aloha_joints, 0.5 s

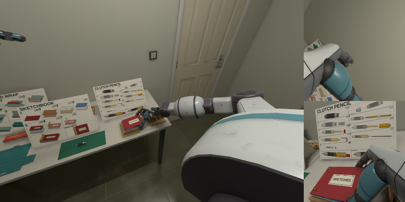R joints 31 71 -55 96 61 -9 65, 633 -407 67, 24 65 -72, 94 -34 1, 69, tips 21 -4 154, 22 116 156, 9 56 78. L joints 63 13 -18 118 26 -89 98, 717 18 691, 47 -83 -30, -86 -51 4, 119, tips 21 14 152, 30 -130 154, 6 -130 154. Torso joints 568. Base. Head -42 38. Camera 92 -58 760, 58 -53 -62, -67 -74 0
[1.094, 0.235, -0.317, 2.063, 0.453, -1.554, 1.718, 1.00, 0.021, 0.014, 0.152, 0.030, -0.130, 0.154, 0.006, -0.130, 0.154, 0.534, 1.239, -0.956, 1.676, 1.061, -0.154, 1.126, 0.58, 0.021, -0.004, 0.154, 0.022, 0.116, 0.156, 0.009, 0.056, 0.078, 0.568, 0.000, 0.000, 0.000, -0.734, 0.671]

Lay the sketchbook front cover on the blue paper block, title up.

[1.094, 0.235, -0.317, 2.063, 0.453, -1.554, 1.718, 1.00, 0.021, 0.013, 0.152, 0.030, -0.130, 0.154, 0.006, -0.130, 0.154, 0.504, 1.226, -0.906, 1.684, 0.981, -0.220, 1.165, 0.45, 0.023, 0.025, 0.156, 0.023, 0.089, 0.158, 0.009, 0.056, 0.078, 0.568, 0.000, 0.000, 0.000, -0.734, 0.671]
